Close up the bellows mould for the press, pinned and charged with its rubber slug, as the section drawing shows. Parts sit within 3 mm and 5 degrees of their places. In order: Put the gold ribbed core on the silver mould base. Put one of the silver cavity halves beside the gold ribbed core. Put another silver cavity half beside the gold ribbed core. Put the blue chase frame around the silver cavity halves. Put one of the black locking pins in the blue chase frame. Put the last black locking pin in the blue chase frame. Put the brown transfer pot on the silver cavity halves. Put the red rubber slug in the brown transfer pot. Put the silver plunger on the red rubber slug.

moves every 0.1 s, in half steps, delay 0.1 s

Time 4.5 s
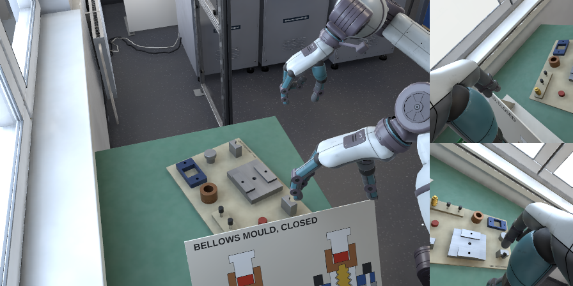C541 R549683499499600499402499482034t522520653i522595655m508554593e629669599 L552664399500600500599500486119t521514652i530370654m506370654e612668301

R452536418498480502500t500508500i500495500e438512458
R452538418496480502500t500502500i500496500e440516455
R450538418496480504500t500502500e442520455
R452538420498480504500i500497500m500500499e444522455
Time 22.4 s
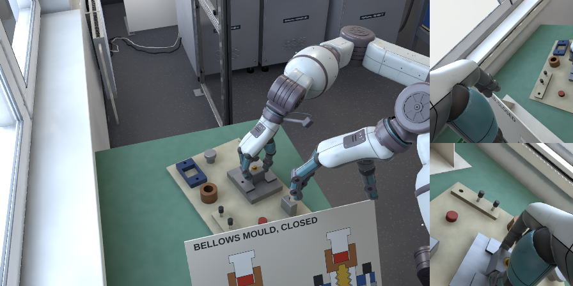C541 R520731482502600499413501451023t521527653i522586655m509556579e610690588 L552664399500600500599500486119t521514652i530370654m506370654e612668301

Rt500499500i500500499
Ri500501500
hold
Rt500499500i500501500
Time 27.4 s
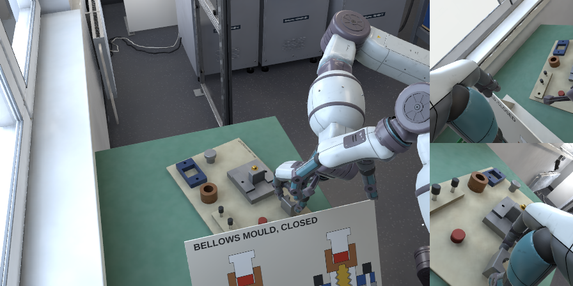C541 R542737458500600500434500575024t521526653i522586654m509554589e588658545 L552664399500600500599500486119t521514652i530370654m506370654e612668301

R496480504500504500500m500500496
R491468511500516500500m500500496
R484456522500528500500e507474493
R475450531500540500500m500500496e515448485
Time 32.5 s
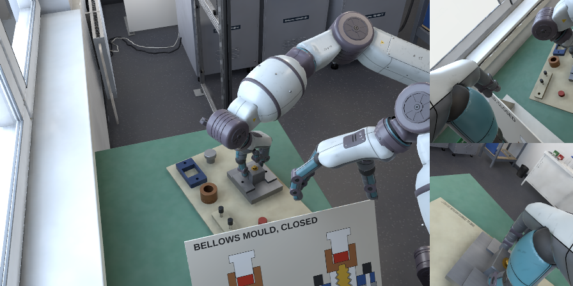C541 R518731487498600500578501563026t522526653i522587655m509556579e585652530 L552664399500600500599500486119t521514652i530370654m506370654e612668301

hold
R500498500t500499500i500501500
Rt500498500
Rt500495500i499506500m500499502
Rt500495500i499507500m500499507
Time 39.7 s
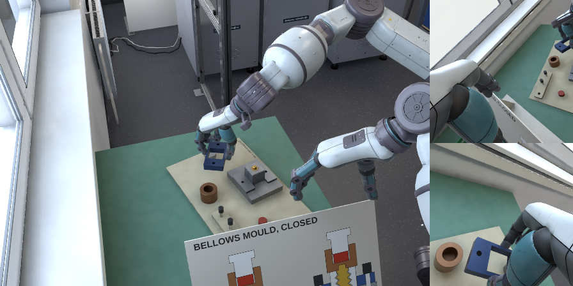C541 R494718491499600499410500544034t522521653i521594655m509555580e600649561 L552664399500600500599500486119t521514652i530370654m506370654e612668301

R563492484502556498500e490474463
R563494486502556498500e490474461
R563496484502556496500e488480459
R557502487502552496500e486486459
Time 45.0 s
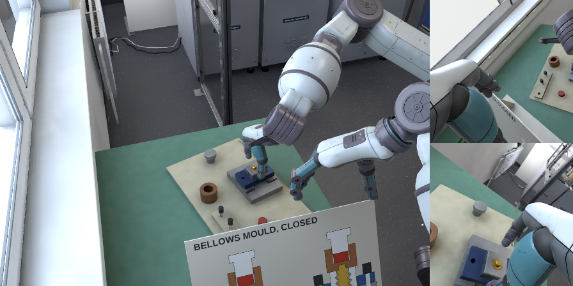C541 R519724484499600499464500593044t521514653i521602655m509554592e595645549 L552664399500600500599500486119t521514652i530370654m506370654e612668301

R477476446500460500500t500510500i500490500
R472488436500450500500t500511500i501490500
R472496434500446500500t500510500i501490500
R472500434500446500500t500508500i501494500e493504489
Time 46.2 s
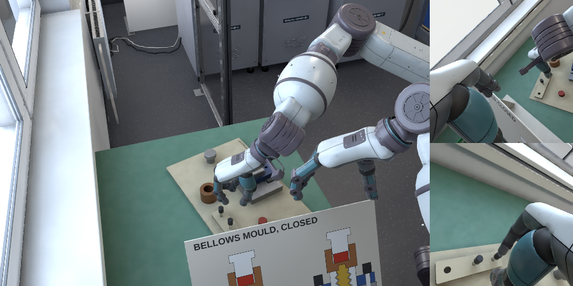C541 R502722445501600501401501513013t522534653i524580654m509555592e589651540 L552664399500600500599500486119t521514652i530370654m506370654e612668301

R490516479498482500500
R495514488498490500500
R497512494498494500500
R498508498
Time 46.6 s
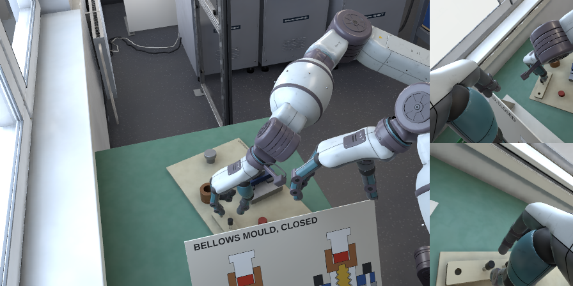C541 R500726441500600500400500501015t522533653i523583655m509555593e587655539 L552664399500600500599500486119t521514652i530370654m506370654e612668301

hold
hold
hold
R500508498e499496494
R498516498
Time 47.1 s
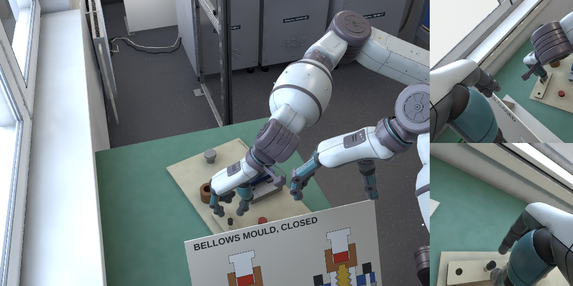C541 R500726441500600500400500500015t522533653i523583655m509555593e587656539 L552664399500600500599500486119t521514652i530370654m506370654e612668301

R498524498
R498528498
R500524498
R502518500t500501500i500498500
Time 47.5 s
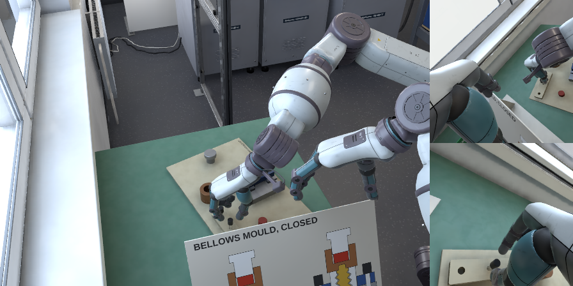C541 R499732440500600500400500500015t522533653i523583655m509555593e586658538 L552664399500600500599500486119t521514652i530370654m506370654e612668301

R502512500t500505500i500495500
R500506500
Rt500504500i501495500
Rt500503500i501495500
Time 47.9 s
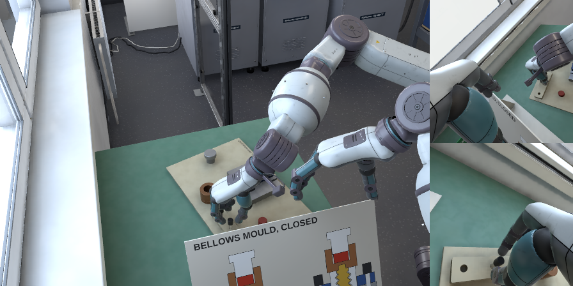C541 R500734440500600500400500500009t522537653i523579655m509555593e585659538 L552664399500600500599500486119t521514652i530370654m506370654e612668301

Rt500503500i501495500
Rt499504500i500495500
Rt499504500i500496500
Rt500501499i500498499
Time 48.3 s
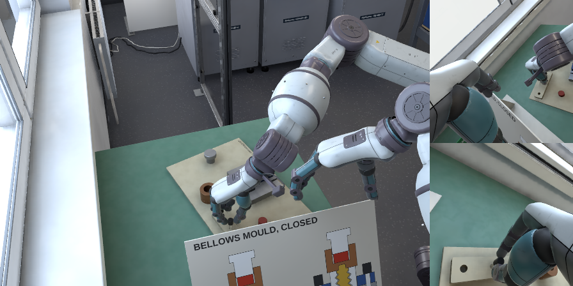C541 R500734440500600500400500500004t522540653i524574655m509555593e585659538 L552664399500600500599500486119t521514652i530370654m506370654e612668301

R500502500t501505498i501494497m500500497
Rt502510497i502490496m500499496
Rt502511497i502490497m500499496
R500498500m500500496
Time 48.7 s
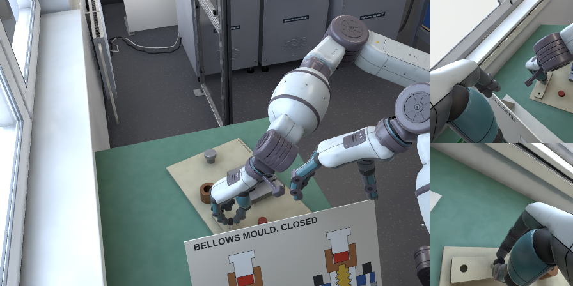C541 R500734440500600500400500500002t521541653i524572654m509554591e585659538 L552664399500600500599500486119t521514652i530370654m506370654e612668301

R500490500m500500496
R500480502500502500500m500500496
R503468510500508500500m500500496
R506460520500516500500
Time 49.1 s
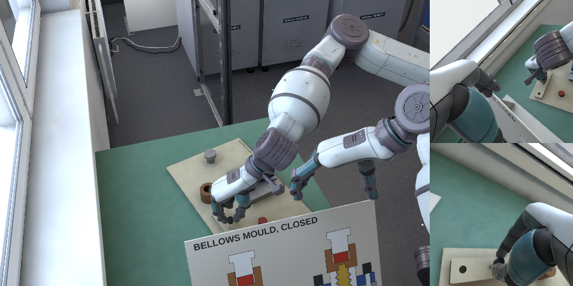C541 R500731441500600500400500501001t521542652i525572654m509554585e586657539 L552664399500600500599500486119t521514652i530370654m506370654e612668301

R510458537500528500500m500500496
R513462553500540500500
R516470563502546500500m500501497
R516474565502548500500e516464502
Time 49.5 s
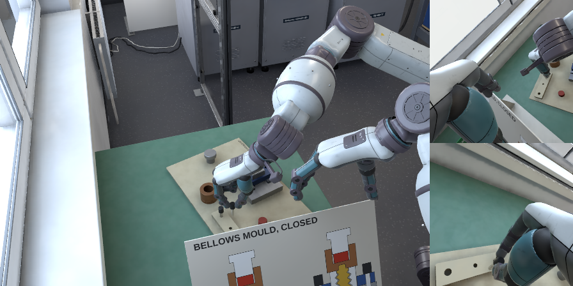C541 R502724448500600499402500521001t521542652i525572654m509554581e589652541 L552664399500600500599500486119t521514652i530370654m506370654e612668301

R516480565502550500500
R516482567502550500500
R516486567502550498500
R514488565502550498500
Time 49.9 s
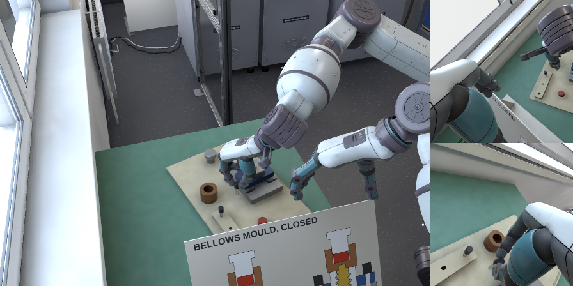C541 R506719462499600499416500555001t521542652i525572654m509555579e592646543 L552664399500600500599500486119t521514652i530370654m506370654e612668301

R514494559504544498500
R513498551504538498500
R510502539502530498500
R507506529502524498500e502496498
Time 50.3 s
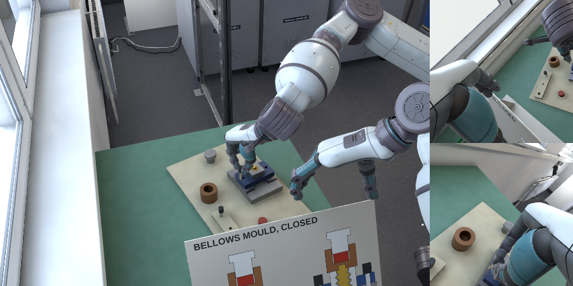C541 R509717475500600499439500579001t521542652i525572654m509555579e594644545 L552664399500600500599500486119t521514652i530370654m506370654e612668301

R506510520502516498500
R503510512502510500500
R501508506
R500506502
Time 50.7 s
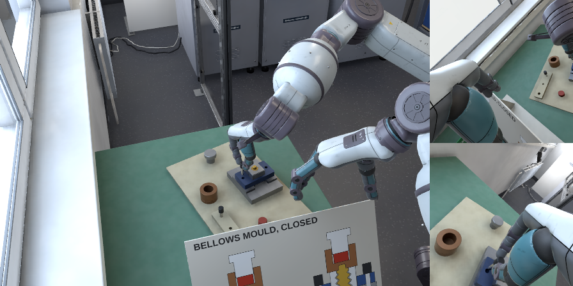C541 R510719480500600500450500587001t521542652i525572654m509555579e594644545 L552664399500600500599500486119t521514652i530370654m506370654e612668301

hold
hold
R500500500t503510498m500501499
hold
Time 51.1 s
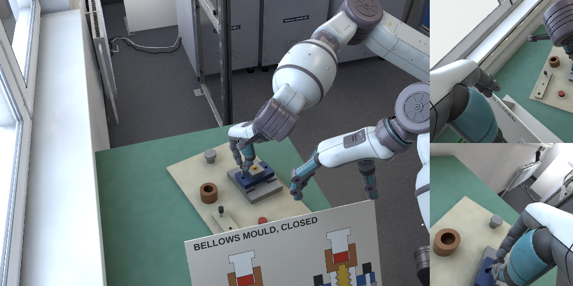C541 R510720480500600500450500587001t521542652i525572654m509555579e594645545 L552664399500600500599500486119t521514652i530370654m506370654e612668301

hold
R502504500
R502508498502502500500
R502512498
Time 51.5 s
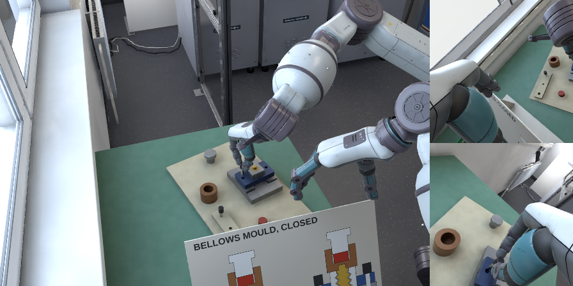C541 R510720480500600500450500587002t522542653i525572655m509556579e594645545 L552664399500600500599500486119t521514652i530370654m506370654e612668301

R500512498
R500512500
R500512500
R500512500
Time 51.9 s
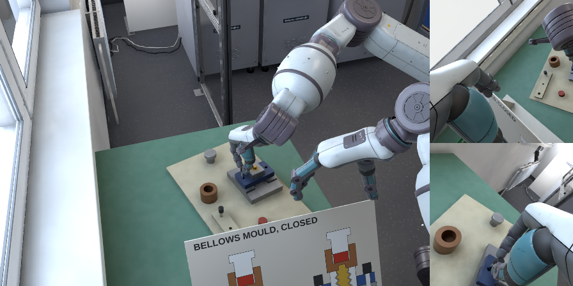C541 R510723480500600501451499587002t522542653i525572655m509556579e593646544 L552664399500600500599500486119t521514652i530370654m506370654e612668301

R500510500
R500510500
R500512500
R500512500
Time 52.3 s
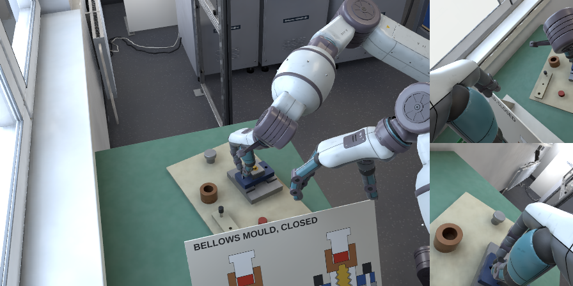C541 R510725480500600501451499587002t522542653i525572655m509556579e592647544 L552664399500600500599500486119t521514652i530370654m506370654e612668301

R500510500
R500510500
R500510500
R500512502
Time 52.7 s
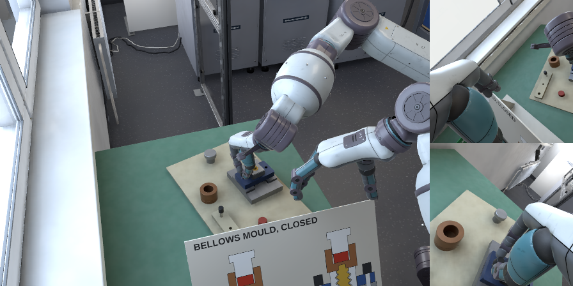C541 R510728480500600501451499587002t522542653i525572655m509556579e592648544 L552664399500600500599500486119t521514652i530370654m506370654e612668301

R500512500
R500510500
R500506500
hold
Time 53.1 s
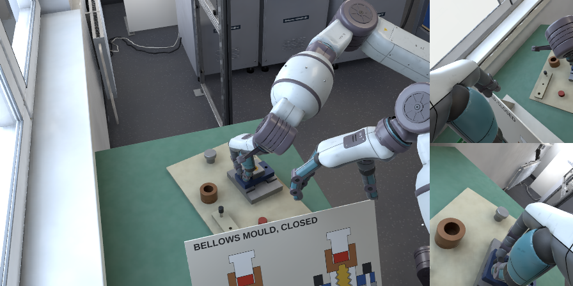C541 R510730480500600501451499587002t522542653i525572655m509556579e591649544 L552664399500600500599500486119t521514652i530370654m506370654e612668301

hold
R500500500t502506498i501494498
Rt500501500i500499500
R500498500t500499500i500501500
hold
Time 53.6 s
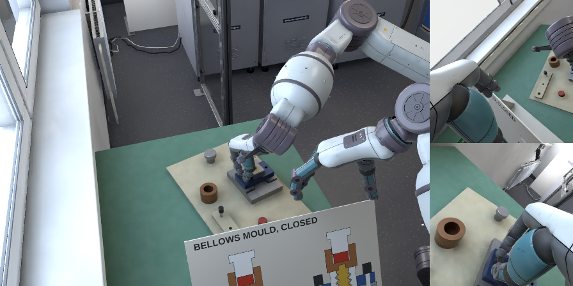C541 R510730480500600501451499587003t522542653i525573655m509556579e591649545 L552664399500600500599500486119t521514652i530370654m506370654e612668301

R500500500t500499500i500501500
Rt500499500
Rt500496500i499504500
Rt500495500i499505500m500499506
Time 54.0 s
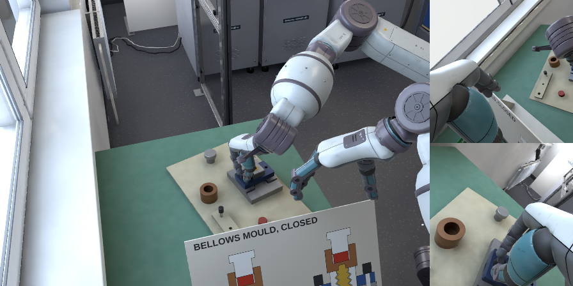C541 R510730480500600501451499587007t522539653i524575655m509556579e591649545 L552664399500600500599500486119t521514652i530370654m506370654e612668301

Rt500497500m500499505
R500492500i499503500m500499509
R500482500i500501500m500501505
R493468489500496498500t500497500i499503500m500502505
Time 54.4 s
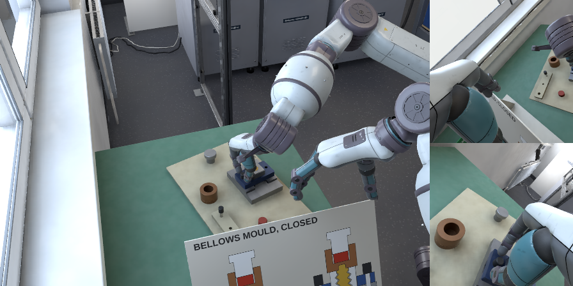C541 R510728480500600501451499587011t522536653i523580655m509555588e592649545 L552664399500600500599500486119t521514652i530370654m506370654e612668301

R485458473500492498500i499503500m500500503
R471464448500486500500m500500502e492484461
R457482426500480502500m500499502e480496442
R452500416500478500500e474512434
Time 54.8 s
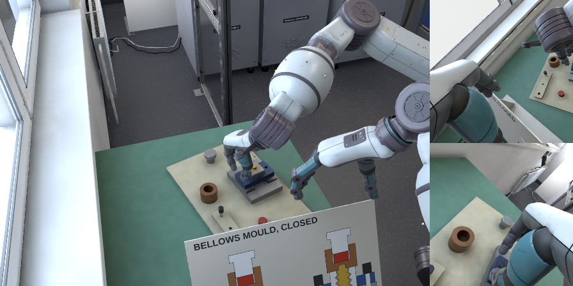C541 R504721469501600501442500582016t521533653i523583655m509555591e589646536 L552664399500600500599500486119t521514652i530370654m506370654e612667301

R454510422498478500500m500499502e476516442
R462516435498482502500
R473516450498486502500
R483516463498490502500
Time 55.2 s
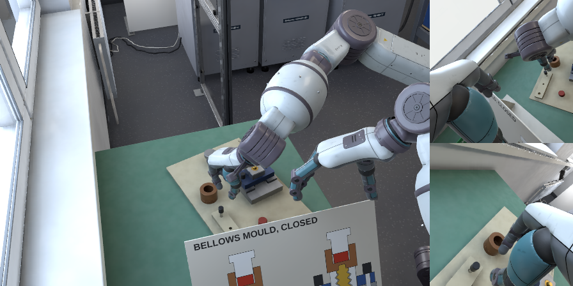C541 R497723456501600501433500574015t521533653i523583655m509554593e586649526 L552664399500600500599500486119t521514652i530370654m506370654e612668301

R486514477498494502500
R493512487498496502500
R498508496
R500504500
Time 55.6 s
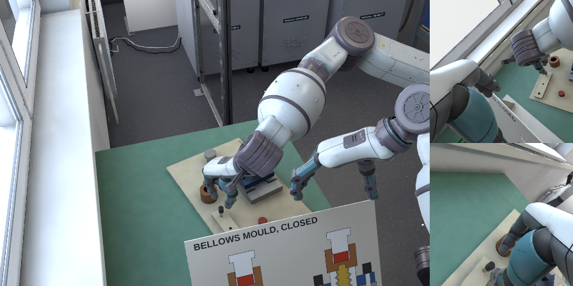C541 R494726451501600500429500571015t521533653i523583655m509554593e583652522 L552664399500600500599500486119t521514652i530370654m506370654e612668301

R500502500500500500500
hold
hold
R498508500
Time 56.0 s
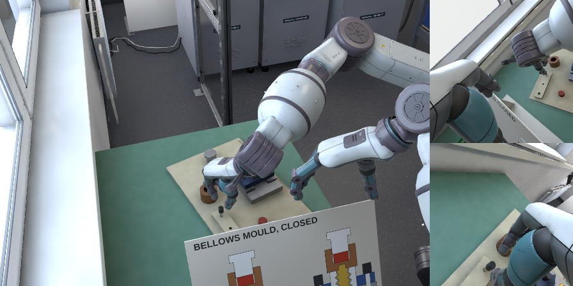C541 R494726451501600500429500571015t521533653i523583655m509554593e583652522 L552664399500600500599500486119t521514652i530370654m506370654e612668301

R498516500
R498524498
R498528498500500502500
R498526500
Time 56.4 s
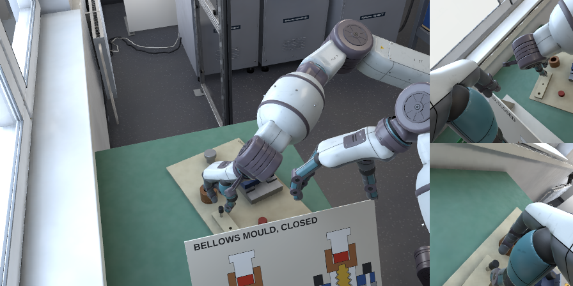C541 R494730451500600500429500571015t521533653i523583655m509554593e583654522 L552664399500600500599500486119t521514652i530370654m506370654e612668301

R500518500t500501500i500497500
R502510500t500505500i501494500
Ri501494500
R500502500t500504500i501494500
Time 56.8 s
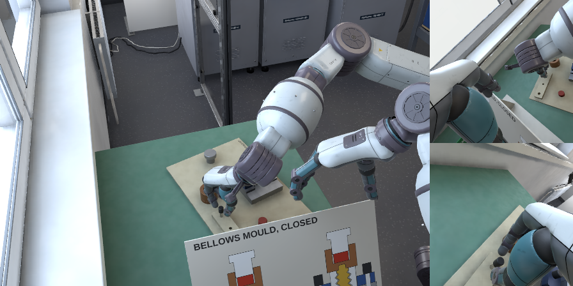C541 R494734451500600500429500571009t522537653i524578655m509554593e582656522 L552664399500600500599500486119t521514652i530370654m506370654e612668301

Rt500504500i501494500
Rt500504500i501494500
Rt500504500i500496500
Rt500501499i500497499
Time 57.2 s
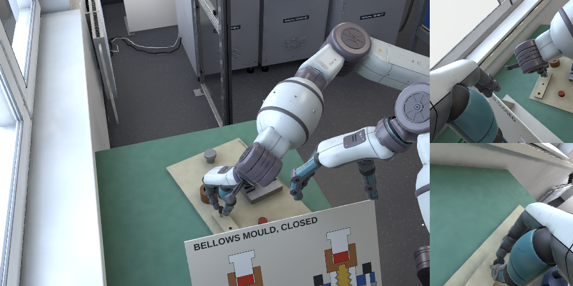C541 R494734451500600500429500571003t522540653i524573656m509554593e582656522 L552664399500600500599500486119t521514652i530370654m506370654e612668301

Rt500505498i501493497m500500498
Rt501510497i502489496m500499496
Rt501512497
R500498500m500500496
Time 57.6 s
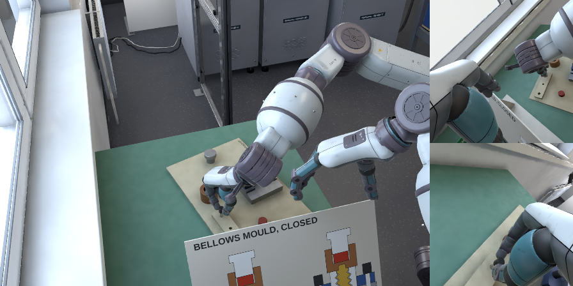C541 R494734451500600500429500571001t521541653i524571654m509554589e582656522 L552664399500600500599500486119t521514652i530370654m506370654e612668301

R500490500m500500496
R502480502i501490497m500500496
R509464511500502500500t502510497m500500496
R518452522500504500500
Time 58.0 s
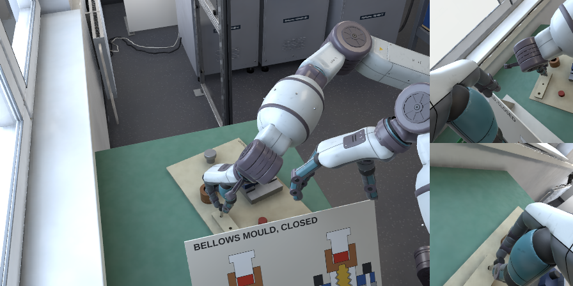C541 R494731451500600500429500571001t521541653i524571655m509554585e582655522 L552664399500600500599500486119t521514652i530370654m506370654e612668301

R532446539500508498500m500500496
R547446554500512498500
R554452563500512500500
R559456567500512498500m500501498e538460563
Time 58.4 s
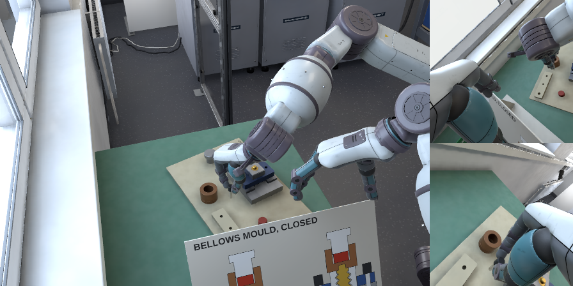C541 R504718463499600500435499576001t521541653i524571655m509554580e589646534 L552664399500600500599500486119t521514652i530370654m506370654e612668301

R561462571500514498500
R561468571500514498500
R561478571502514498500
R561488571502514498500
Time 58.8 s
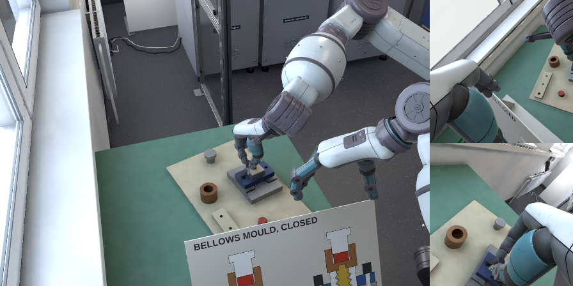C541 R515712476499600499442500581001t521541653i524571655m509555579e596641545 L552664399500600500599500486119t521514652i530370654m506370654e613668301

R554504563502512496500e535490553
R545518552500510496500
R531528535500508498500
R518534522502506498500
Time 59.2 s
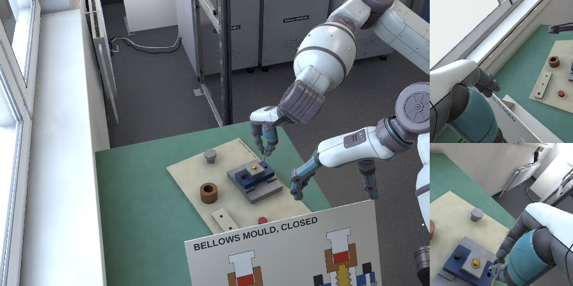C541 R527714489499600499450500586001t521542653i524571655m509555579e604639560 L552664399500600500599500486119t521514652i530370654m506370654e612668301

R509530509
R502520502
R500512500
R500508500
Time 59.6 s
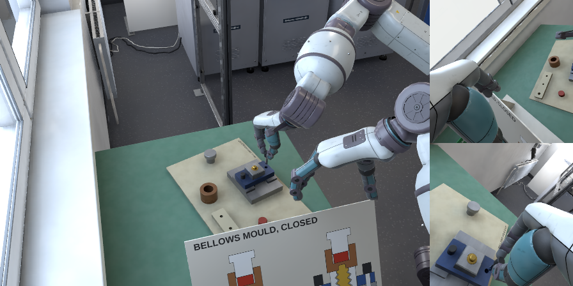C541 R528719491500600500451500587001t521542653i524571655m509555579e604641560 L552664399500600500599500486119t521514652i530370654m506370654e612668301

Rt503510497m500501500
hold
hold
R502502500
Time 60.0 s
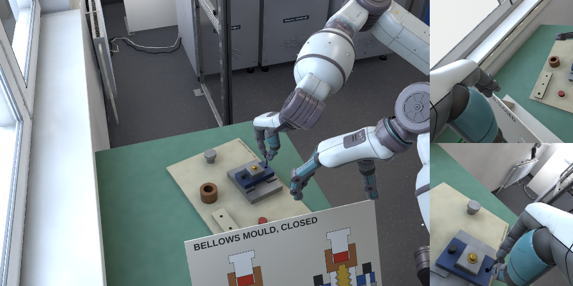C541 R528720491500600500451500587002t521542652i524571655m509556579e604642560 L552664399500600500599500486119t521514652i530370654m506370654e612668301

R502506500500500502500
R500508500502500504500
R500510500
R500512500
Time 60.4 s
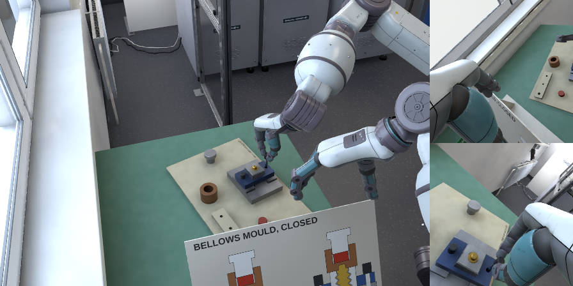C541 R528721491499600501451498587002t521542652i524571655m509556579e603642560 L552664399500600500599500486119t521514652i530370654m506370654e612668301

R500512500500500502500
R500510500
R502510500
R500510500
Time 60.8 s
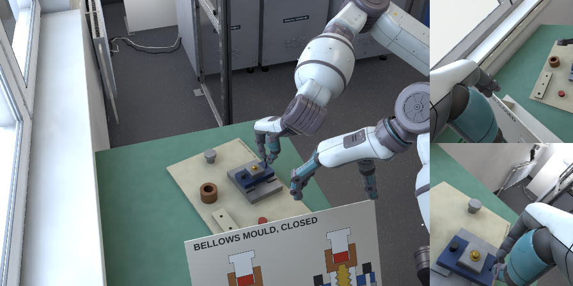C541 R528724491498600501451498587002t521542652i524571655m509556579e603643560 L552664399500600500599500486119t521514652i530370654m506370654e612668301

R500512500
R500512500
R500510500
R500510500
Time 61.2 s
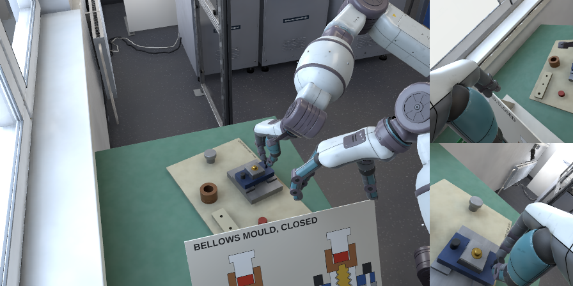C541 R528726491498600501451498587002t521542652i524571655m509556579e602644560 L552664399500600500599500486119t521514652i530370654m506370654e612668301

R500512500
R500512500
R500510500e500496496
R500510500e500496496
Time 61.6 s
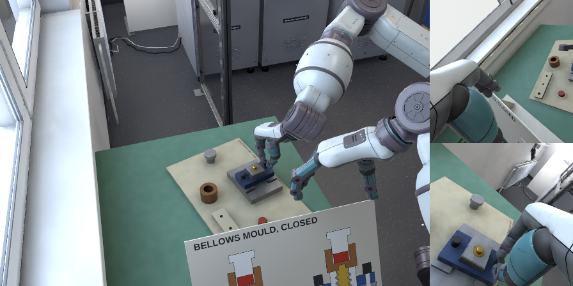C541 R528729491498600501451498587002t521542652i524571655m509556579e601646560 L552664399500600500599500486119t521514652i530370654m506370654e612668301

R500508500e498502498
R500508500
R500504500
hold
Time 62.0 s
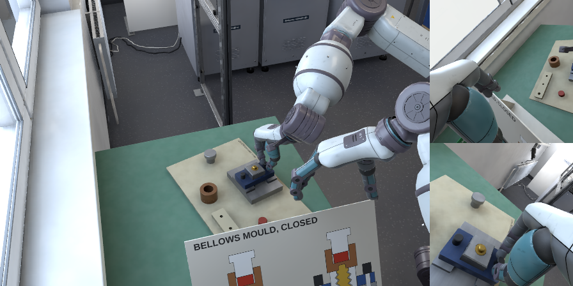C541 R528730491498600501451498587002t521541652i524571655m509556579e601646560 L552664399500600500599500486119t521514652i530370654m506370654e612668301

hold
Rt502505499i501495498
R500500500t500499500i500499500
Ri500501500
hold
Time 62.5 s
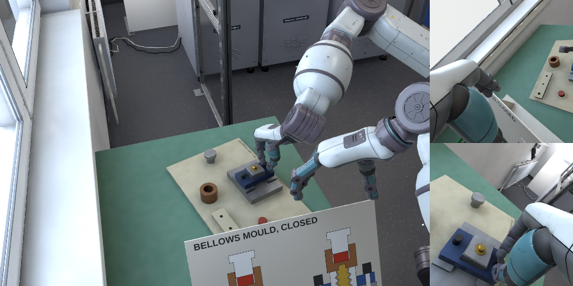C541 R528730490498600501451498587004t521540653i524572655m509556579e601646560 L552664399500600500599500486119t521514652i530370654m506370654e612668301

Rt500500499i500501500
Rt500499500i500501500
Rt500495500i499506500m500500501
Rt500494501i498509500m500501504
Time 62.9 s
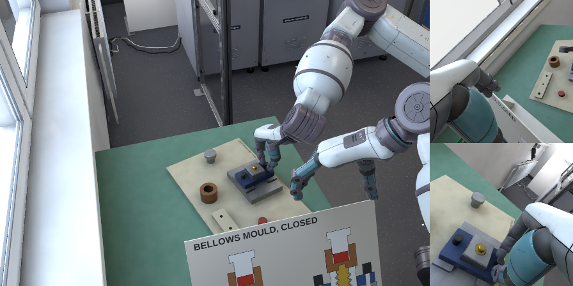C541 R528730491498600501451498587007t521538653i524574655m509556579e601646560 L552664399500600500599500486119t521514652i530370654m506370654e612668301

Rt500496501i499507500m500499508
R500492500i499503500m500496507
R500482500t500498500i500501500m499499507
R494466499500498500500t501496500i500504500m499500506
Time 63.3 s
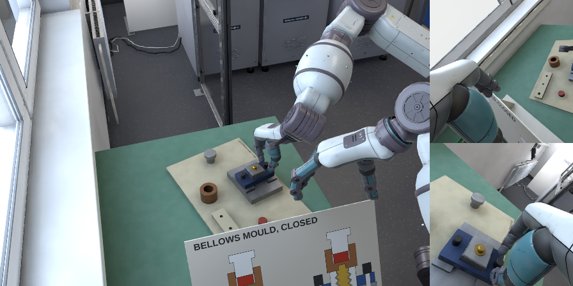C541 R528729491498600501451498587013t521534653i523581655m509553587e601645560 L552664399500600500599500486119t521514652i530370654m506370654e612668301

R485452495t500492500i499507500m500501504
R460454484500494498500t500490500i499509500m500500503
R431468468500488498500t500489500i499510500
R412488462500484498500t500489500i499510500
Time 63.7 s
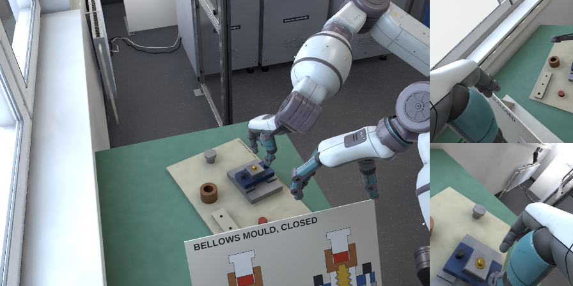C541 R522720488499600501448498585027t521525653i522590655m509554593e602643558 L553664399500600500599500486119t521514652i530370654m506370654e612668301

R408502460500484500500t500490500i499510500e465514447
R408512460500484500500t500494500e465518445
R412516462500484502500t500498500e465526449
R420520465498484502500e468530455
